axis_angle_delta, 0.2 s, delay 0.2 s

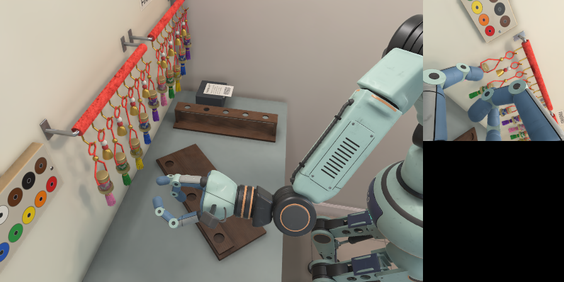R 596 356 1102, 100 3 0, 3 -86 50, 33, tips 0 -25 137, -18 -11 95, -25 14 147. Base. Camera 418 679 1564, 16 -70 -69, -97 -23 0

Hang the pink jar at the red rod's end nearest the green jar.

position: 0.0 0.0 0.0; gripper: 13.0; thumb: 0.0 -4.9 1.0; index: 8.6 5.0 5.1; middle: -4.4 2.6 0.0
